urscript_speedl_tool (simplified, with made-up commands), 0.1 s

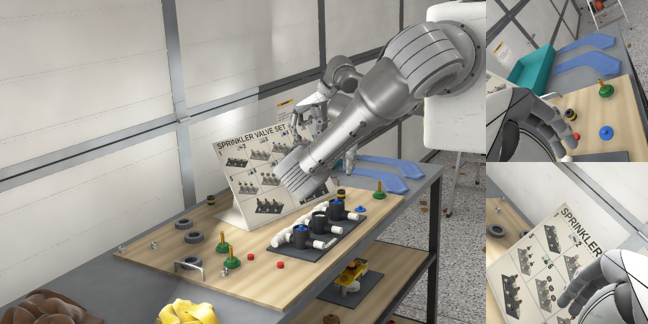R 169 465 1687, 0 100 0, -94 0 33, 39, tips 14 23 134, 26 78 136, 7 78 136, -11 43 71. L 279 541 1569, 0 100 0, -15 0 -99, 29, tips 15 -28 134, 26 -73 135, 6 -73 135, -11 -43 71. Base. Camera 741, -2 30 95, 100 7 0

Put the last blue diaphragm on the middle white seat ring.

right: speedl(in_tool([0.000, 0.000, 0.000, 0.00, 0.00, 0.00]), a=5)
right: rq_move(157)
right: set_thumb([0.000, 0.000, 0.000])
right: set_index([0.000, 0.000, 0.000])
right: set_middle([0.000, 0.000, 0.000])
right: set_ring([0.000, 0.000, 0.000])
left: speedl(in_tool([0.000, 0.000, 0.000, 0.00, 0.00, 0.00]), a=5)
left: rq_move(185)
left: set_thumb([0.000, 0.000, 0.000])
left: set_index([0.000, 0.000, 0.000])
left: set_middle([0.000, 0.000, 0.000])
left: set_ring([0.000, 0.000, 0.000])
set_base([0.075, 0.204, -0.56])
